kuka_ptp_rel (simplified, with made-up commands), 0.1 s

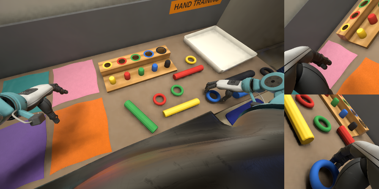R joints -44 37 49 115 84 -63 -49, 245 -486 828, 0 0 -100, 91 42 0, 64, tips 15 7 125, 21 87 126, 4 85 125. L joints 46 57 -44 143 44 -88 52, 399 197 962, 0 0 -100, -97 26 0, 96, tips 15 12 123, 21 -106 124, 4 -106 125. Torso joints 301. Base. Head -22 61. Camera 132 -25 1338, 45 -18 -87, -38 -93 0

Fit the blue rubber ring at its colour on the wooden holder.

R: PTP_REL {A1 -0.73, A2 0.92, A3 2.63, A4 2.00, A5 1.01, A6 -1.73, A7 2.24}
R: GRIP(48.1)
R: SET_thumb({thumb_x 0.3, thumb_y 0.6, thumb_z -0.9})
